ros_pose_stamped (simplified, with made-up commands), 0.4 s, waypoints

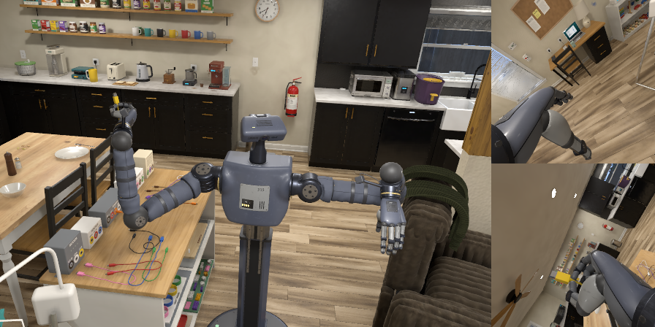R 110 -569 770, -50 -80 32, -85 53 2, 0, tips 18 36 106, 19 53 108, 7 44 67, -10 42 60, -21 40 54. L 410 452 472, 0 0 -100, -100 0 0, 96, tips 15 12 123, 21 -106 124, 4 -106 125, -13 -107 122, -28 -104 102. Base. Camera 1484 120 1198, -90 -11 -42, -13 99 4
right_pose: {position: {x: 0.1096, y: -0.5691, z: 0.7703}, orientation: {x: 0.289, y: -0.505, z: 0.387, w: 0.715}}
right_gripper: {position: 0.0000}
right_thumb: {thumb_x: 0.0175, thumb_y: 0.0365, thumb_z: 0.1060}
right_index: {index_x: 0.0190, index_y: 0.0534, index_z: 0.1079}
right_middle: {middle_x: 0.0067, middle_y: 0.0436, middle_z: 0.0665}
right_ring: {ring_x: -0.0098, ring_y: 0.0416, ring_z: 0.0598}
right_little: {little_x: -0.0214, little_y: 0.0404, little_z: 0.0542}
left_pose: {position: {x: 0.4102, y: 0.4518, z: 0.4723}, orientation: {x: 0.707, y: -0.707, z: 0.000, w: 0.000}}
left_gripper: {position: 0.0960}
left_thumb: {thumb_x: 0.0150, thumb_y: 0.0120, thumb_z: 0.1231}
left_index: {index_x: 0.0211, index_y: -0.1056, index_z: 0.1242}
left_middle: {middle_x: 0.0040, middle_y: -0.1062, middle_z: 0.1253}
left_ring: {ring_x: -0.0126, ring_y: -0.1069, ring_z: 0.1215}
left_little: {little_x: -0.0282, little_y: -0.1044, little_z: 0.1022}
base: {forward: 0.0000, left: 0.0000, turn_left: 0.000}

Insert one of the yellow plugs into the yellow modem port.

right_pose: {position: {x: 0.0952, y: -0.5695, z: 0.7650}, orientation: {x: 0.272, y: -0.521, z: 0.376, w: 0.717}}
right_thumb: {thumb_x: 0.0182, thumb_y: 0.0389, thumb_z: 0.1048}
right_index: {index_x: 0.0194, index_y: 0.0510, index_z: 0.1065}
right_middle: {middle_x: 0.0067, middle_y: 0.0436, middle_z: 0.0675}
right_ring: {ring_x: -0.0100, ring_y: 0.0421, ring_z: 0.0596}
right_little: {little_x: -0.0211, little_y: 0.0405, little_z: 0.0543}
left_pose: {position: {x: 0.4101, y: 0.4520, z: 0.4723}, orientation: {x: 0.707, y: -0.707, z: 0.000, w: 0.000}}
base: {forward: -0.0001, left: 0.0000, turn_left: 0.000}
